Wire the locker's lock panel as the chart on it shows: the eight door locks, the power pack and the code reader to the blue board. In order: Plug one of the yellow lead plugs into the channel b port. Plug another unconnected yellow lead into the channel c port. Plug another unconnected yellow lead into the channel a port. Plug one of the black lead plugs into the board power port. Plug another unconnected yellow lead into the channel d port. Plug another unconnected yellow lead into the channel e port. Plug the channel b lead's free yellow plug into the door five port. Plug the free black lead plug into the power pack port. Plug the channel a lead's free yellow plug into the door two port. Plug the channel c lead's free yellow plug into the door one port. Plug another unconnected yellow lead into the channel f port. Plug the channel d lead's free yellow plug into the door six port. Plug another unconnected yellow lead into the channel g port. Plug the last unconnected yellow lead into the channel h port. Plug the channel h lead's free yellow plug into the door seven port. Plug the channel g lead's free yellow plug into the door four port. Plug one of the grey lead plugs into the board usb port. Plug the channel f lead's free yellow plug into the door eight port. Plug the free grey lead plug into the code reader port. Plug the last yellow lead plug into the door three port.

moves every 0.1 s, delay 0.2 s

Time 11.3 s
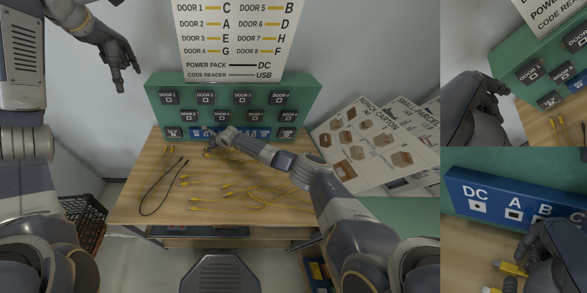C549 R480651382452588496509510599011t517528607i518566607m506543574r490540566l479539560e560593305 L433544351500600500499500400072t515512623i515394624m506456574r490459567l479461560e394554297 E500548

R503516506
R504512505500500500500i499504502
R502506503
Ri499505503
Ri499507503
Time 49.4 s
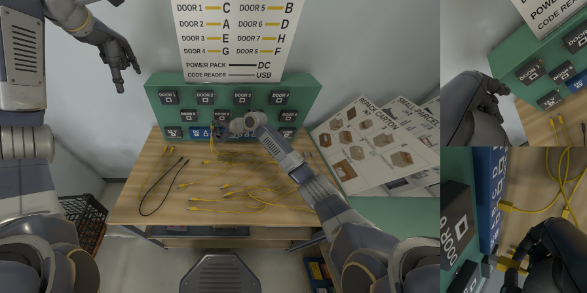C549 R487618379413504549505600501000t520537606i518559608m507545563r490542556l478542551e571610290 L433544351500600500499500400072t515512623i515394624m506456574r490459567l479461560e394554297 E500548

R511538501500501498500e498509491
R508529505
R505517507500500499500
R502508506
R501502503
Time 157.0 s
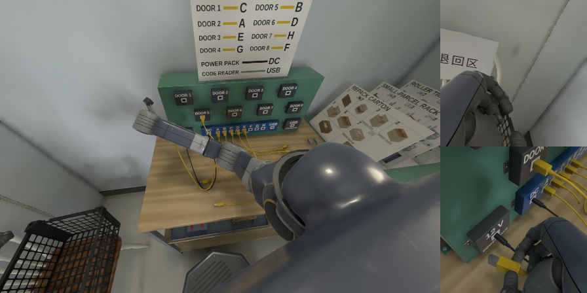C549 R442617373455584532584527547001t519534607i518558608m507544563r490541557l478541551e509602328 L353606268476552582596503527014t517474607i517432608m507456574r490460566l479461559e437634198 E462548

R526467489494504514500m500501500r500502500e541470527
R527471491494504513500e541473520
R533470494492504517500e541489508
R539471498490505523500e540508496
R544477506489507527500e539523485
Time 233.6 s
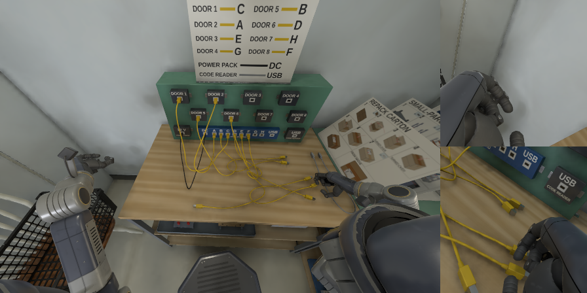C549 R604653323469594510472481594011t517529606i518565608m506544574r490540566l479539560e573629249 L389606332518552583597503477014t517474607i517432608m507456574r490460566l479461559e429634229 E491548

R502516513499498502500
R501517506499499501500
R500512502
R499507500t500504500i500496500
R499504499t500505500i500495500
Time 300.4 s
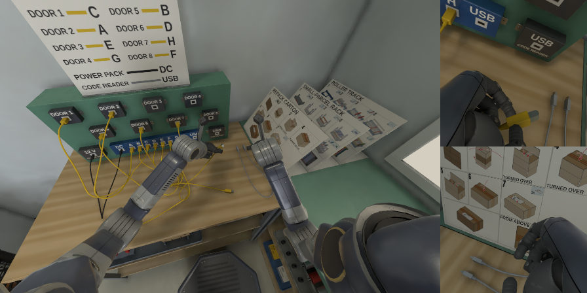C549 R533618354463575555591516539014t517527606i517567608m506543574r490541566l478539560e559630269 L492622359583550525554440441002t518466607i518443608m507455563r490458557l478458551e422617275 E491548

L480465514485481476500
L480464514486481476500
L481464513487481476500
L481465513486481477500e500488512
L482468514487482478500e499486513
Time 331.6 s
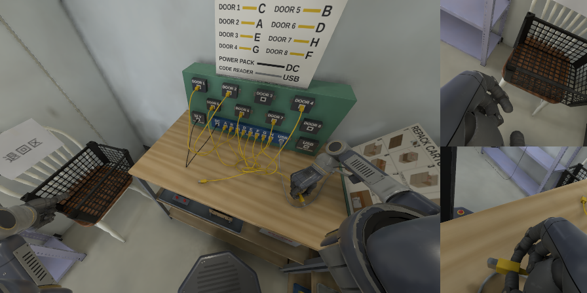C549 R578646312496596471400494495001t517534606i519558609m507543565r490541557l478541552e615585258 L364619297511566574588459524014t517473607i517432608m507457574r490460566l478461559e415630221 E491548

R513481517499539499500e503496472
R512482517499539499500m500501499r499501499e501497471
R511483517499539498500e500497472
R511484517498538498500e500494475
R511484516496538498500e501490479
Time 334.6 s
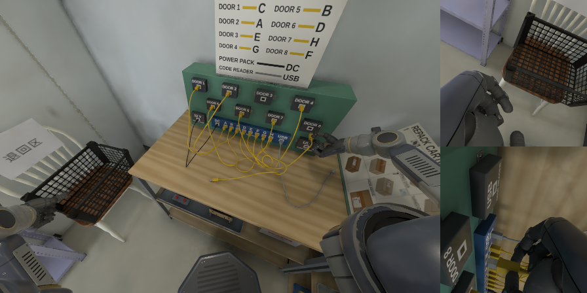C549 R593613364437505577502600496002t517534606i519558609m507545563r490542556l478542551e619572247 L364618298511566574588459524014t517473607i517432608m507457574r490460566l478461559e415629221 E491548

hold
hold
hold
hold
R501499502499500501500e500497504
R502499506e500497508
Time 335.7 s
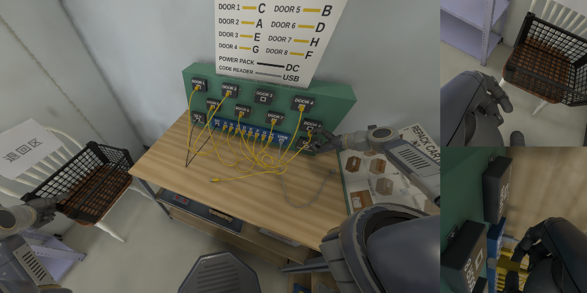C549 R595613370437505577500600494002t517534606i519558609m507545563r490542556l478542551e618571255 L364619298511566574588459524014t517473607i517432608m507457574r490460566l478461559e415629221 E491548

R502499504
hold
hold
R501499502500500500500
hold
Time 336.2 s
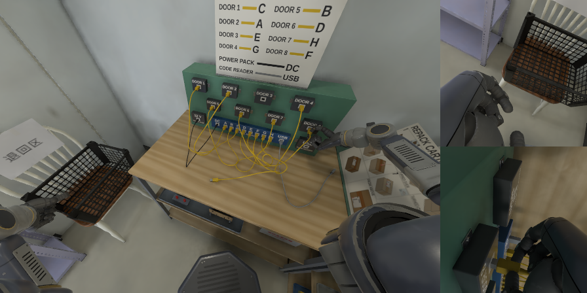C549 R596613373437505578500600493002t517534606i519558609m507545563r490542556l478542551e618572258 L364619298511566574588459524014t517473607i517432608m507457574r490460566l478461559e415629221 E491548

R501498500
hold
R502498501
R503497503
R504497505
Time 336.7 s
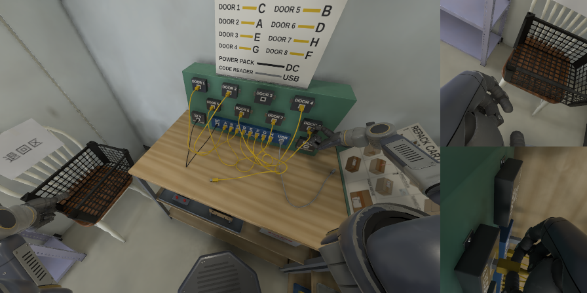C549 R596613373437506578500600493002t517534606i519558609m507545563r490542556l478542551e618572258 L364619298511566574588459524014t517473607i517432608m507457574r490460566l478461559e415629221 E491548

R504497507
R504497508
R505497508
R506497508t504520488i505478483r500501500
R504497507
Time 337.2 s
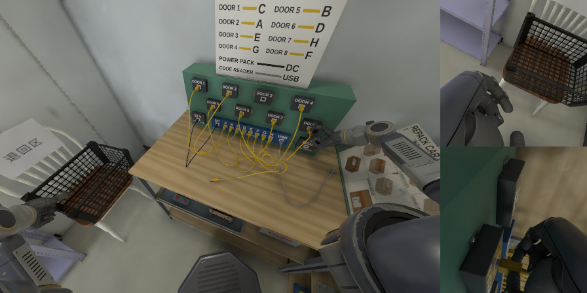C548 R597613375437506578500600493002t516535606i519558609m507545563r490542556l478542551e618572261 L364619298511566574588459524014t517473607i517432608m507457574r490460566l478461559e415630222 E491548

hold
R504497506
R503498504
R501498502
hold
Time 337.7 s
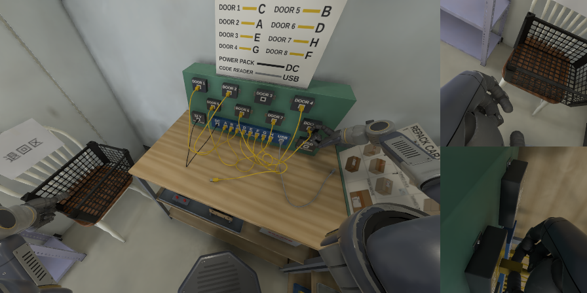C548 R598613375437506577500600492002t515535606i518558609m507545563r490543556l478542551e618572261 L364619298511566574588459524014t517473607i517432608m507457574r490460566l478461559e415630222 E491548

R501498502
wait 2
R501498501t503511495i503487493
R500498499t499500500i500499500
Rt499498500i498501500
Rt499496500i496503500
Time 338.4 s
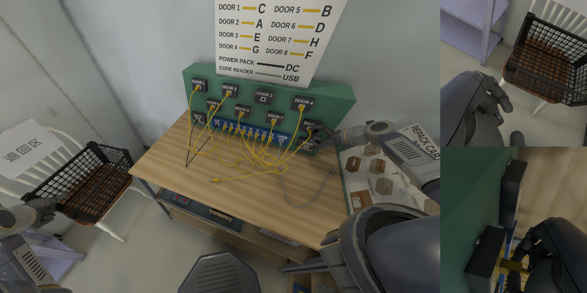C549 R597613374437506578500600493001t516535606i523558609m507545563r490543556l478542551e618572260 L364619298511566574588459524014t517473607i517432608m507457574r490460566l478461559e415629221 E491548

Rt500495501i498504499
Rt500493501i498509499m500499503r500499502l500499501
Rt501495501m500499506r500500504l501498505
Rt502497500i500505499r500499504l500499504
Ri500501499m500500506r500498506l501498504
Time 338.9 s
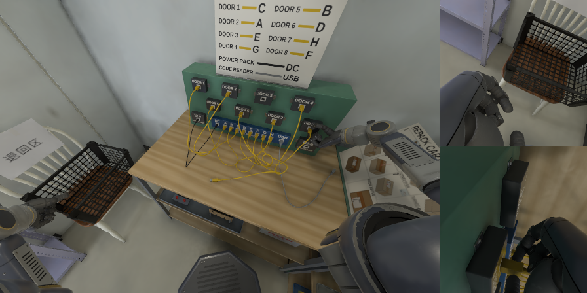C549 R598613375437505578500600493013t515527607i517567609m507544566r490542558l478540552e618572259 L364619297511566574588459524014t517473607i517432608m507457574r490460566l478461559e415630221 E491548

R500500498m500500505r500498505l500499504
Rm500499505r500499504l501499504
R499499498
Rr500500502
hold
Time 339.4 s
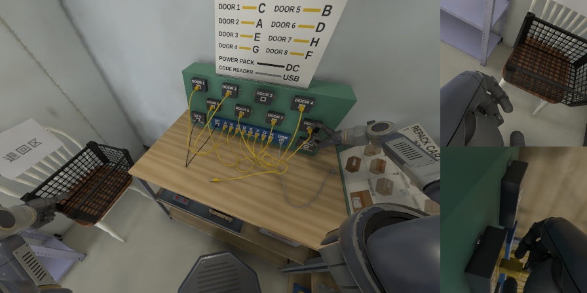C549 R598613374437505578500600493015t517526607i517568608m507543573r490540565l479539558e618572259 L364619297511566574588459524014t517473607i517432608m507457574r490460566l478461559e415629221 E491548

R500499497
R501499492
R503499484499500498500
R505499476498500495500e504488481
R506500469496500489500t500502499i500498499e504479475
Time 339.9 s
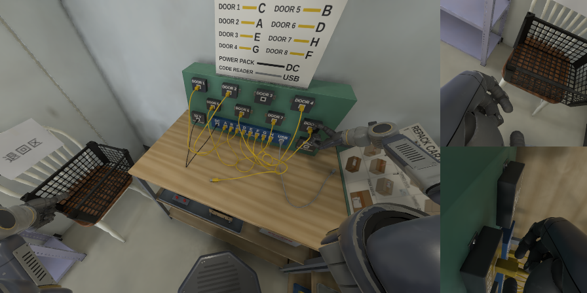C549 R599613369438508578502600492014t517526607i517568608m507543574r490540566l479539559e618571256 L364618297511566574588459524014t517473607i517432608m507457574r490460566l478461559e415629221 E491548

R506503463493500482500t501509497i501491497m500500498r500500498l500501499e504465475
R507508462490500474500t500502499i500498499m500501500r500500499l500500501
R509514463486501466500t501509497i501492497m500500498r500500498l500501499
R515519471483504463500t500498502i500501502m500500501r500500501l500500501e491439516
R522524481482507464500t500502500i500496500m499500500r501500500l500500499e493467530
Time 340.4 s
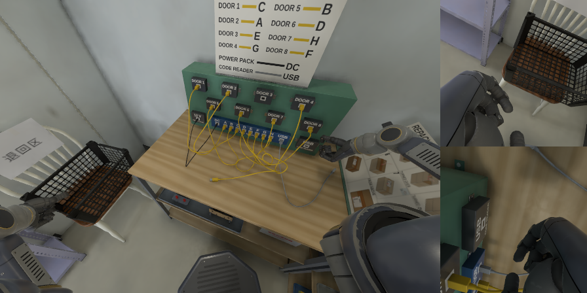C549 R603618352449543574541588477007t517532605i518563606m507544573r490540565l479539559e619548246 L364618298511566574588459524014t517473607i517432608m507457574r490460566l478461559e414629221 E491548

R531527493483510467500t500496502i499503502m500500502r500500501l500500501e496498541
R538529505483514469500r500500501e494512555
R540531512483516473500e492529560
R538532513484517477500e490545554
R532533507486516482500e489553543
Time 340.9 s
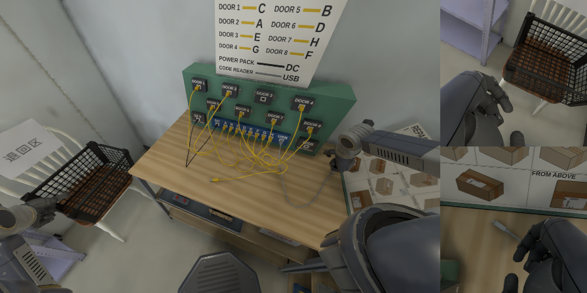C549 R623635349501582557572539443008t518530606i518564607m507543574r490540566l478539559e615546270 L364619298511566574588459524014t517473607i517432608m507457574r490460566l478461559e415629221 E491548

R524531502489514487500e487550531
R516527497492510493500e489539519
R507520495496505497500
R502511496
R500504498
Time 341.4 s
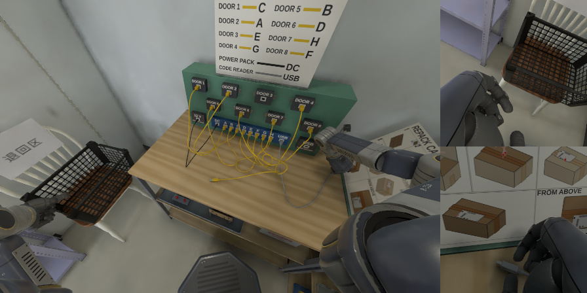C549 R636650350529588538564512424008t518530606i518564607m507543574r490540566l478539560e610567283 L364618297511566574588459524014t517473607i517432608m507457574r490460566l478461559e415629220 E491548

R499501498
hold
hold
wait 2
R500499500
hold
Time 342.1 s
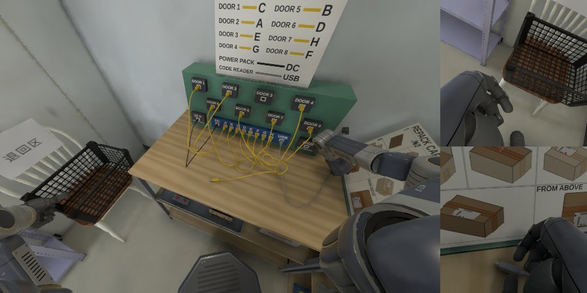C549 R636651349529588538564512424008t518530606i518564607m507543574r490540566l478539560e610568283 L364618297511566574588459524014t517473607i517432608m507457574r490460566l478461559e415629221 E491548

hold
hold
R501503498
R502508496501501499500e500511496
R504512495e500519494
R504515494501501499500e499521494
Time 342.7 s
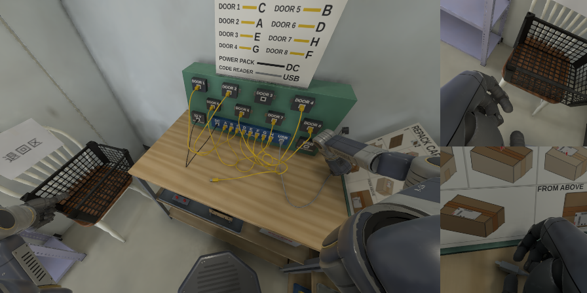C549 R637652349529587538564512424008t518530606i518564607m507543574r490540566l478539560e610571283 L364618297511566574588459524014t517473607i517432608m507457574r490460566l478461559e415629221 E491548

R503517495e497522496
R501515498500500499500
R500510499
R499506499t500504500i500496500
Rt500505500
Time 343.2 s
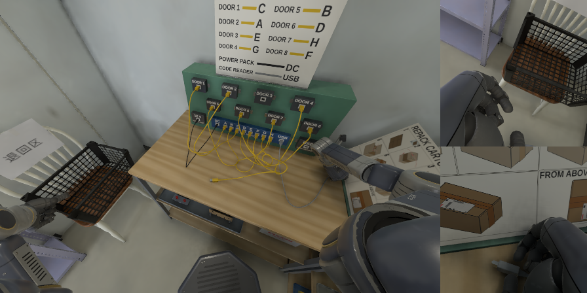C549 R638661348531587539563512423008t518530606i518564607m507543574r490540566l478539560e609580281 L364619297511566574588459524014t517473607i517432608m507457574r490460566l478461559e415630221 E491548

R500501499i501495500
Ri501495500
Rt500501500i501495500
Ri499500500
Rt501506496i501492496m500500498r500500499l501500499
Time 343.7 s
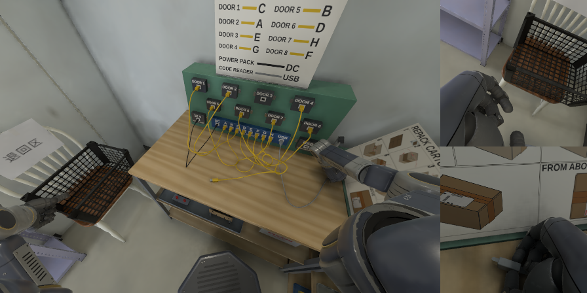C549 R638662348532587539563511423001t518535606i519558608m507543574r490540566l478539560e608581281 L364619297511566574588459524014t517473607i517432608m507457574r490460566l478461559e415630221 E491548

Rt502515491i503485490m500500497r500500497l501500497
Rt503520487i505479486m500500497
Rm500500497r500500497
R499498499t502521487m500500497r500500497l501500498
R499495498i505480485m500500497l501501498
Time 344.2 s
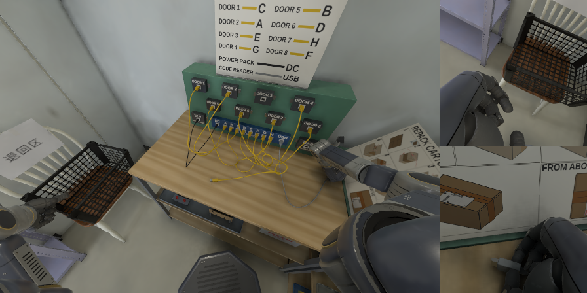C549 R638662348531587539563511423000t518536606i518556608m507543571r490540563l479539557e608581281 L364619297511566574588459524014t517473607i517432608m507457574r490460566l478461559e415630221 E491548

R498490498501500500500m500500497r500500497l500500498
R494484498503499503500m500500497r500500497l500500498
R489481499505497508500
R484480500509495514500m500500497r500501497l500501498
R479481502513493520500e515491465
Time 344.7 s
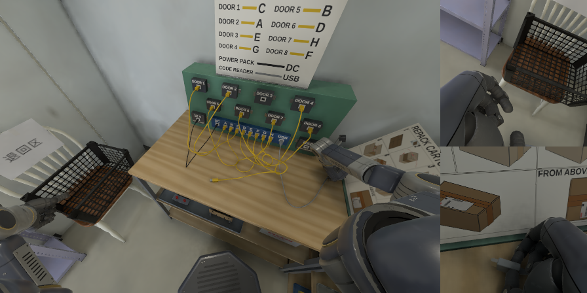C549 R636657347528587541563516424000t518536606i518556608m507543567r490540559l479540554e612577276 L364619297511566574588459524014t517473607i517432608m507457574r490460566l478461559e415630220 E491548

R475484503516491525500e513497458
R472487505518489528500m500501498r499501499l500501499
R471489507519489529500
R471489507520489529500
R470490507520489530500m500501500r500502499
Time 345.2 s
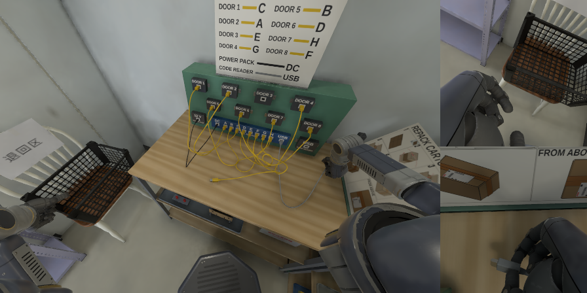C549 R621648351484574565557561445000t518536606i518556609m507544563r490541557l478541552e617579255 L364618297511566574588459524014t517473607i517432608m507457574r490460566l478461559e415629221 E491548

R470490509519489529500
R473492511519490527500e485533491
R476495512517491525500
R483499512513493519500
R489502512509495513500
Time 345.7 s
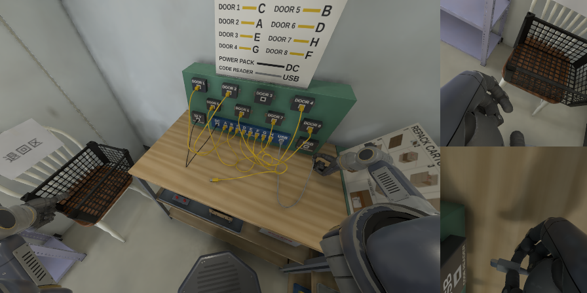C549 R604642357442527577521596482000t518536606i518556609m507545563r490543556l478542551e610597247 L364619298511566574588459524014t517473607i517432608m507457574r490460566l478461559e415629221 E491548

R495503510505497508500
R499503507
R501501503
hold
hold
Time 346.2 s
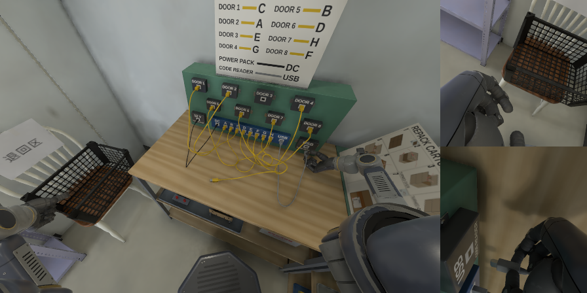C549 R600642363434507575504600494000t517536606i518556609m507545563r490543556l478542551e607602252 L364619297511566574588459524014t517473607i517432608m507457574r490460566l478461559e415630221 E491548

hold
R500500502500501501500
R502500506499501501500
R503499509499502501500
R505499511499502502500
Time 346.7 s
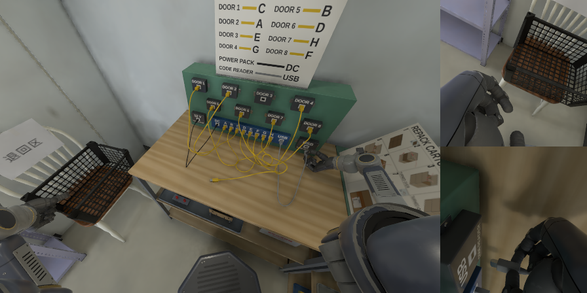C549 R601642365435507575503600493000t517536606i518556609m507545563r490543556l478542551e607602254 L364619298511566574588459524014t517473607i517432608m507457574r490460566l478461559e415630221 E491548

R504499511
R503499509
R503499506
R502499504
hold
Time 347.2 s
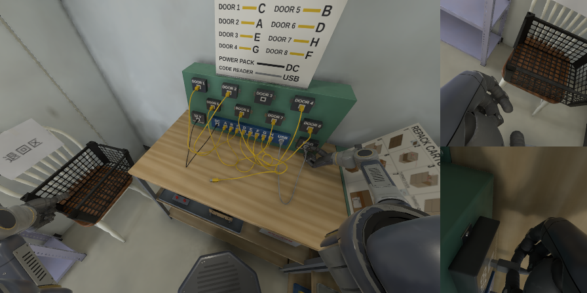C549 R603642370435506576501600492000t517536606i518557609m507545563r490543556l478542551e607600260 L364619298511566574588459524014t517473607i517432608m507457574r490460566l478461559e415630221 E491548

hold
hold
R501498501
hold
R502497503
R503496505
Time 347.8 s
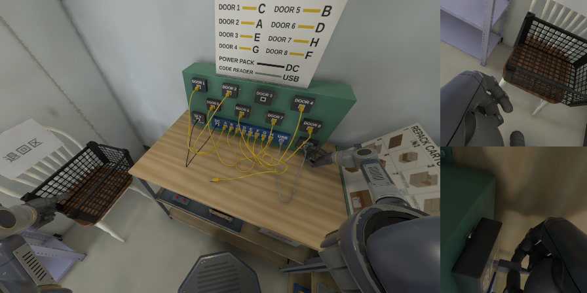C549 R603642370435506576501600492000t516536606i518557609m507545563r490543556l478542551e607600261 L364619298511566574588459524014t517473607i517432608m507457574r490460566l478461559e415630221 E491548

R504496506
R505497507t505520487l500500499
R505497508
R505496508
R504496506
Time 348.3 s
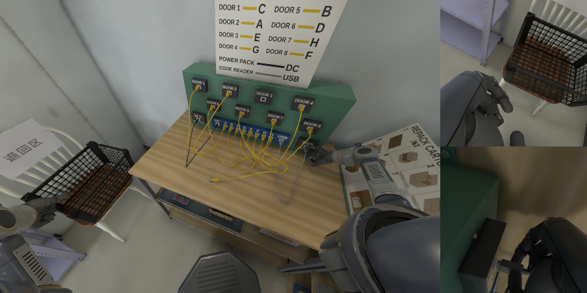C548 R604642372435507576501600492000t514537606i518557609m507545563r490543556l478542551e607599264 L364619298511566574588459524014t517473607i517432608m507457574r490460566l478461559e415630221 E491548

R504496506
R503497506501501499500
hold
R501498503
R501498501
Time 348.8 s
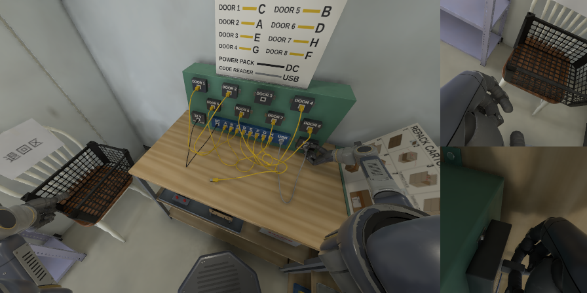C548 R605642373435507576501600492000t515537606i518557609m507545563r490543556l478542551e607599265 L364619298511566574588459524014t517473607i517432608m507457574r490460566l478461559e415630221 E491548

R500498501
Rt507520487
R500498501
hold
Rt505513492i503485490
R500498500t501503498i501496498
